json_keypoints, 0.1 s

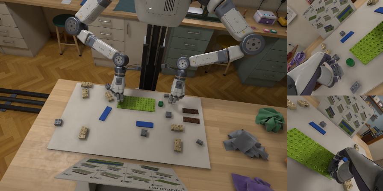R 415 -165 37, 1 0 -100, 100 -1 1, 26, tips 14 24 124, 23 65 125, 6 65 124, -10 43 56, -22 42 51. L 404 133 60, 0 0 -100, -100 9 0, 26, tips 15 -25 125, 24 -65 126, 6 -65 125, -10 -43 56, -22 -42 51. Base. Camera 1040 -44 851, -63 1 -78, -9 99 9
{"right": {"points": [413.5, -165.3, 157.0, 392.4, -164.7, 36.7, 438.0, -165.0, 37.4], "thumb": [14.5, 24.3, 124.1], "index": [23.0, 64.7, 125.0], "middle": [6.5, 65.2, 124.3], "ring": [-10.1, 43.2, 56.2], "little": [-21.9, 41.6, 50.6]}, "left": {"points": [404.1, 133.3, 180.3, 381.5, 135.3, 60.3, 426.9, 131.1, 60.4], "thumb": [14.6, -24.6, 124.5], "index": [23.6, -65.2, 125.5], "middle": [5.6, -65.3, 125.3], "ring": [-10.0, -42.8, 55.9], "little": [-21.9, -41.7, 51.0]}, "base": [0.0, 0.0, 0.000]}

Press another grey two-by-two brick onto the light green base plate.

{"right": {"points": [414.1, -166.4, 153.1, 400.2, -165.6, 32.9, 431.2, -165.8, 33.3], "thumb": [17.8, 54.7, 114.0], "index": [21.7, 50.6, 120.6], "middle": [5.7, 51.8, 119.0], "ring": [-10.2, 43.5, 56.2], "little": [-21.2, 40.8, 51.0]}, "left": {"points": [404.0, 133.7, 180.1, 388.8, 135.1, 60.1, 419.5, 132.2, 60.1], "thumb": [16.9, -54.9, 114.5], "index": [21.6, -50.0, 120.5], "middle": [5.0, -51.1, 119.2], "ring": [-10.2, -43.1, 55.8], "little": [-21.1, -40.9, 51.8]}, "base": [-0.1, -0.2, 0.000]}
